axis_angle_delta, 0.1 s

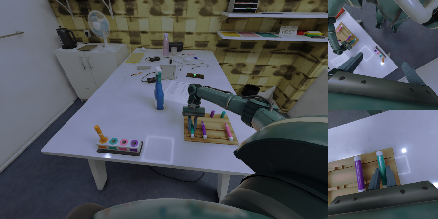R 423 -396 25, -42 29 -86, 58 82 -1, 15. L 287 -31 613, 0 0 -100, 0 100 0, 110. Base. Head -30 41. Camera 103 -42 555, 66 -37 -65, -49 -87 0

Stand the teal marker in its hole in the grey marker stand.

right position: 0.0 0.0 1.0; rotation: -0.44 -0.77 0.46 0.6; gripper: 0.0
base: 0.0 0.0 0.0
